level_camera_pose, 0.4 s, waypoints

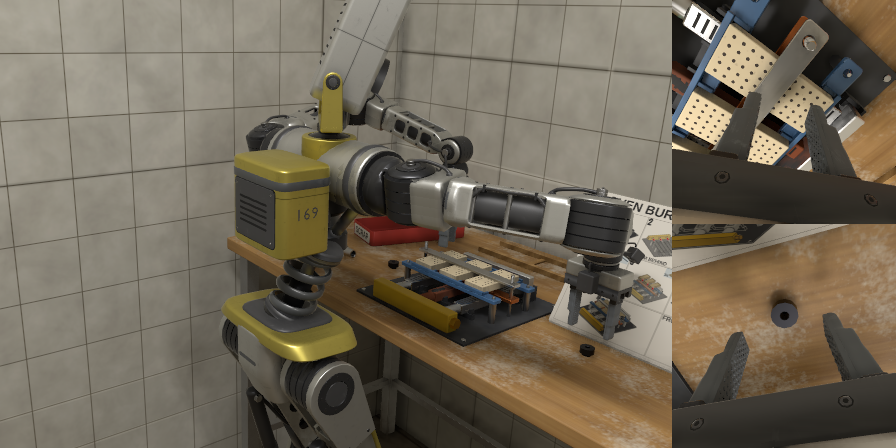R 502 546 1174, -1 100 0, 61 0 -80, 65. L 275 488 1497, -1 100 0, 48 0 88, 40. Base. Camera 602, 1 29 96, 100 -3 0
R625636544499600500561500420065 L569622624499600500548500588040 B500500500

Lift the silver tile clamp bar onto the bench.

L577621607500600500579500561040
